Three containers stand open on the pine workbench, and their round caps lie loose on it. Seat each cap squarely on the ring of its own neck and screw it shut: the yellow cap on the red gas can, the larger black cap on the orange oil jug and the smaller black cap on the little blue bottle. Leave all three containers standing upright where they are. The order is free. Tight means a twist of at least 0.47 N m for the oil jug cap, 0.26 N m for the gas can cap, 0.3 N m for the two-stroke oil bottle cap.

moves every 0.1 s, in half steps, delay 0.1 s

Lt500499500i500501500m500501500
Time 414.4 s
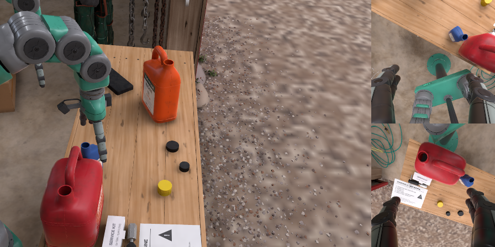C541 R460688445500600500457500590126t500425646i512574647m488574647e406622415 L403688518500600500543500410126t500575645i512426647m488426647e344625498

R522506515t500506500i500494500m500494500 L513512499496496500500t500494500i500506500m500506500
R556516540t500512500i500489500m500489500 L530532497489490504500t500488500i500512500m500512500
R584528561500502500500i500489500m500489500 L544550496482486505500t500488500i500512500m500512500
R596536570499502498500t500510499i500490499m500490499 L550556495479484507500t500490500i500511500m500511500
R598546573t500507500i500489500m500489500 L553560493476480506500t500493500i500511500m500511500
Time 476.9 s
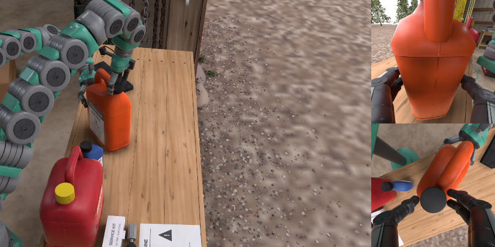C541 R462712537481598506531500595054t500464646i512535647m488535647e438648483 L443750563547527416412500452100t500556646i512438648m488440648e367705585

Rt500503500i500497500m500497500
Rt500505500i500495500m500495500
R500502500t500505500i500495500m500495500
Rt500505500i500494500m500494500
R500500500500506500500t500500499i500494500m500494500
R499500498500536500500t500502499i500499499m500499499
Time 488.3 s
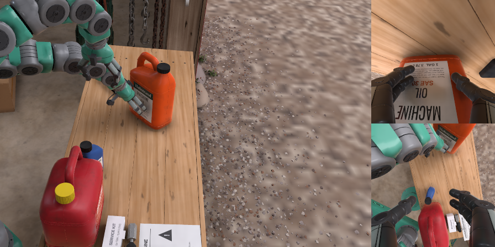C541 R454689513503598520599500485065t500458645i512540647m488541647e404627459 L479763580543586529445499584073t500545645i512456646m488454646e394685532

L524498551501534497500
L522500547501532497500
L522500540499530498500
L522500531499522498500
L521500525501516497500
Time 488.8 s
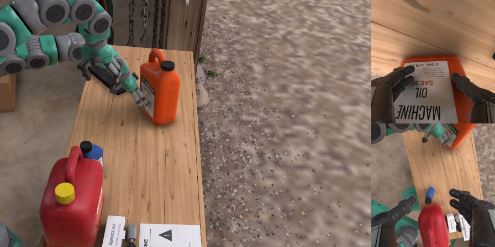C541 R454689513503598520599500485065t500458645i512540647m488541647e404627459 L484763589548586517467500594073t500545645i512456646m488454646e393693551

L519500517
L516500512501504497500
hold
hold
hold
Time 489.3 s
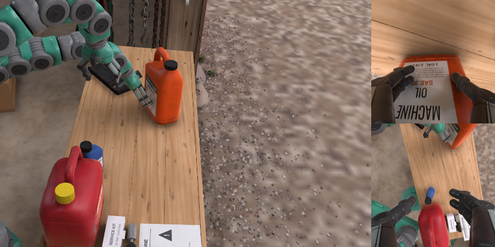C541 R454689513503598520599500485065t500458645i512540647m488541647e404627459 L486763591550585516470500595073t500545645i512456646m488454646e393697555

L480490488
L455482477
L440472474t500501500i500499500
L437464473
L441454471e459442447
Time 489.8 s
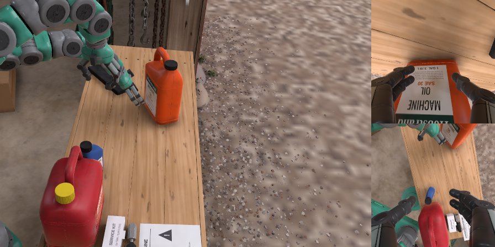C541 R454688513503598520599500485065t500458645i512540647m488541647e404627459 L473756585551585516470500595073t500546645i512456646m488455646e385685545

L441454473e465446446
L447460475
R500500500 L469474481
L490490490
hold
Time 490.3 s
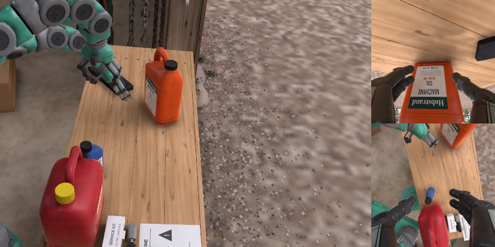C541 R454689513503598520599500485065t500458645i512540647m488541647e404627459 L465749581550585516470500595073t500546645i512455646m488455646e379675534

L500500500
R500500500
L500500500
hold
hold
